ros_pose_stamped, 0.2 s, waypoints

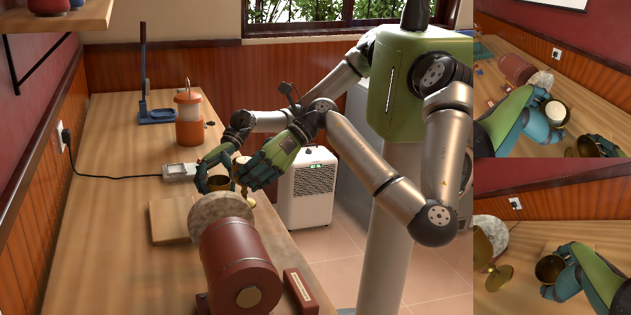R 591 167 92, -13 71 -70, 98 18 0, 53, tips 15 13 124, 21 79 125, 4 82 125, -12 75 122, -27 77 109. L 533 266 199, 68 -30 -67, -40 -91 1, 55, tips 15 -11 124, 21 -80 125, 4 -81 126, -13 -75 122, -28 -90 109. Camera 620 1137 642, -7 -90 -43, -100 8 0
right_pose: {position: {x: 0.5909, y: 0.1666, z: 0.0915}, orientation: {x: -0.591, y: -0.706, z: -0.250, w: 0.299}}
right_gripper: {position: 0.0527}
right_thumb: {thumb_x: 0.0150, thumb_y: 0.0125, thumb_z: 0.1244}
right_index: {index_x: 0.0212, index_y: 0.0787, index_z: 0.1254}
right_middle: {middle_x: 0.0038, middle_y: 0.0817, middle_z: 0.1253}
right_ring: {ring_x: -0.0124, ring_y: 0.0749, ring_z: 0.1218}
right_little: {little_x: -0.0274, little_y: 0.0766, little_z: 0.1095}
left_pose: {position: {x: 0.5326, y: 0.2658, z: 0.1986}, orientation: {x: 0.895, y: -0.188, z: 0.395, w: 0.087}}
left_gripper: {position: 0.0548}
left_thumb: {thumb_x: 0.0151, thumb_y: -0.0105, thumb_z: 0.1245}
left_index: {index_x: 0.0213, index_y: -0.0802, index_z: 0.1254}
left_middle: {middle_x: 0.0039, middle_y: -0.0805, middle_z: 0.1256}
left_ring: {ring_x: -0.0126, ring_y: -0.0752, ring_z: 0.1218}
left_little: {little_x: -0.0280, little_y: -0.0901, little_z: 0.1090}

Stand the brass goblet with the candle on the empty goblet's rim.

right_pose: {position: {x: 0.5909, y: 0.1664, z: 0.0918}, orientation: {x: -0.591, y: -0.706, z: -0.250, w: 0.300}}
right_gripper: {position: 0.0379}
right_thumb: {thumb_x: 0.0154, thumb_y: 0.0265, thumb_z: 0.1231}
right_index: {index_x: 0.0209, index_y: 0.0709, index_z: 0.1246}
right_middle: {middle_x: 0.0040, middle_y: 0.0757, middle_z: 0.1245}
right_ring: {ring_x: -0.0123, ring_y: 0.0744, ring_z: 0.1216}
right_little: {little_x: -0.0273, little_y: 0.0765, little_z: 0.1095}
left_pose: {position: {x: 0.5456, y: 0.2376, z: 0.2316}, orientation: {x: 0.878, y: -0.254, z: 0.388, w: 0.116}}
left_gripper: {position: 0.0403}
left_thumb: {thumb_x: 0.0162, thumb_y: -0.0247, thumb_z: 0.1232}
left_index: {index_x: 0.0212, index_y: -0.0719, index_z: 0.1245}
left_middle: {middle_x: 0.0041, middle_y: -0.0742, middle_z: 0.1247}
left_ring: {ring_x: -0.0125, ring_y: -0.0743, ring_z: 0.1217}
left_little: {little_x: -0.0279, little_y: -0.0902, little_z: 0.1090}
